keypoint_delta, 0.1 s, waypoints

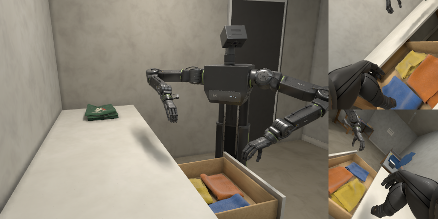R 45 364 1219, 6 98 -20, 27 -21 -94, 53, tips 13 7 105, 18 72 105, 3 73 105, -10 73 102, -24 75 92. L 397 485 978, -23 97 -4, 96 24 15, 61, tips 12 -3 105, 17 -76 105, 3 -76 105, -11 -77 102, -23 -77 91. Base. Camera 1372, 0 24 97, 100 2 0

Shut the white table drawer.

R499500500499501504502500496t500500500i500501500m500499500r500500500l500500500 L506500511497499500505502501t500496500i500502500m500501500r500501500l499499499 B500500500
